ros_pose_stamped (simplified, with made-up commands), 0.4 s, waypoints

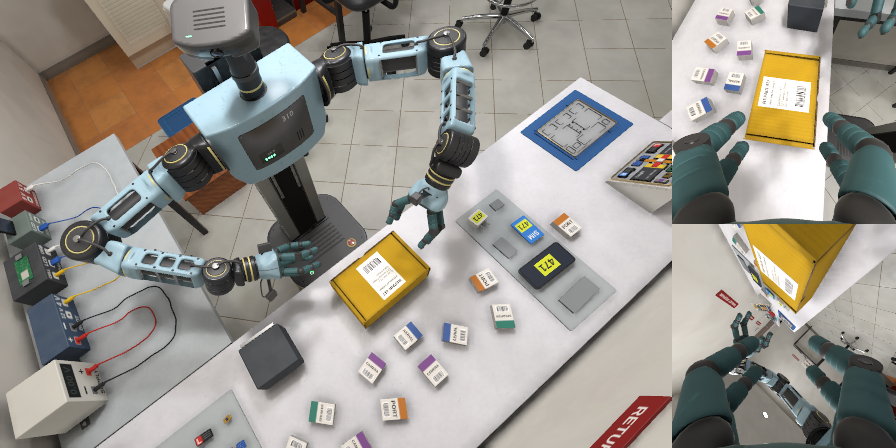R 398 -121 177, 29 91 -31, -71 -2 -71, 50, tips 18 -33 131, 19 33 132, -19 33 131, -19 -33 131. L 507 105 190, 10 -61 -78, -99 -16 -1, 79, tips 19 48 131, 19 -48 131, -19 -48 131, -19 49 131. Base. Camera 741 -168 962, -42 17 -89, 59 79 -13
right_pose: {position: {x: 0.3976, y: -0.1207, z: 0.1770}, orientation: {x: -0.701, y: 0.401, z: 0.126, w: 0.575}}
right_gripper: {position: 0.0497}
right_thumb: {thumb_x: 0.0185, thumb_y: -0.0329, thumb_z: 0.1309}
right_index: {index_x: 0.0186, index_y: 0.0331, index_z: 0.1316}
right_middle: {middle_x: -0.0186, middle_y: 0.0327, middle_z: 0.1312}
right_ring: {ring_x: -0.0186, ring_y: -0.0329, ring_z: 0.1314}
left_pose: {position: {x: 0.5066, y: 0.1047, z: 0.1904}, orientation: {x: 0.717, y: -0.614, z: 0.252, w: 0.212}}
left_gripper: {position: 0.0793}
left_thumb: {thumb_x: 0.0186, thumb_y: 0.0477, thumb_z: 0.1313}
left_index: {index_x: 0.0186, index_y: -0.0478, index_z: 0.1313}
left_middle: {middle_x: -0.0186, middle_y: -0.0478, middle_z: 0.1313}
left_ring: {ring_x: -0.0186, ring_y: 0.0486, ring_z: 0.1313}
base: {forward: 0.0000, left: 0.0000, turn_left: 0.000}

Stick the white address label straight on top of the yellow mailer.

right_pose: {position: {x: 0.3980, y: -0.1209, z: 0.1767}, orientation: {x: -0.701, y: 0.402, z: 0.126, w: 0.575}}
right_gripper: {position: 0.0498}
right_index: {index_x: 0.0186, index_y: 0.0332, index_z: 0.1315}
right_middle: {middle_x: -0.0186, middle_y: 0.0326, middle_z: 0.1311}
right_ring: {ring_x: -0.0186, ring_y: -0.0330, ring_z: 0.1313}
left_pose: {position: {x: 0.5058, y: 0.1080, z: 0.1920}, orientation: {x: 0.718, y: -0.614, z: 0.250, w: 0.214}}
left_gripper: {position: 0.0798}
left_thumb: {thumb_x: 0.0186, thumb_y: 0.0476, thumb_z: 0.1312}
left_index: {index_x: 0.0186, index_y: -0.0485, index_z: 0.1311}
left_middle: {middle_x: -0.0186, middle_y: -0.0482, middle_z: 0.1313}
left_ring: {ring_x: -0.0186, ring_y: 0.0482, ring_z: 0.1314}
